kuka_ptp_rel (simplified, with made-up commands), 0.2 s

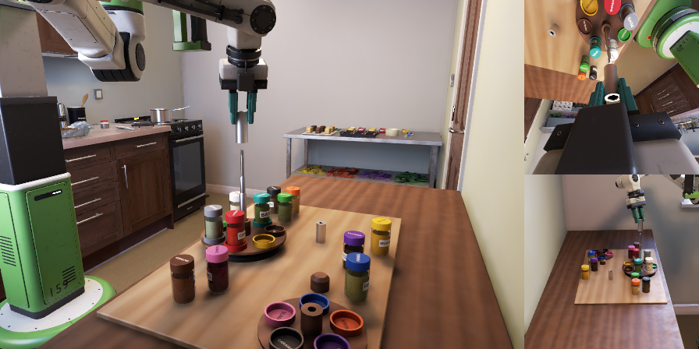R joints 66 106 -94 118 -56 74 -80, 658 21 324, -21 31 -93, -83 -56 0, 27. Torso joints 481. Base. Camera 1017 -684 386, -39 89 -24, 92 40 -1

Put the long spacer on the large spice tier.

PTP_REL {A1 -0.18, A2 -1.09, A3 -1.44, A4 0.35, A5 -1.63, A6 -0.95, A7 0.11}
GRIP(17.3)
